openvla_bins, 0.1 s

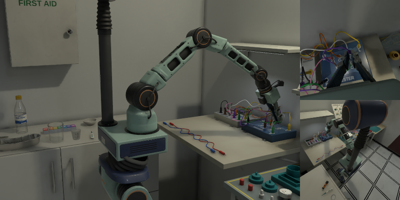R 654 89 1607, 49 77 40, 41 20 -89, 10. Base. Camera 555, 0 -97 -23

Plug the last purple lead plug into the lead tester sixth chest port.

128 130 128 127 127 128 0 128 128 128
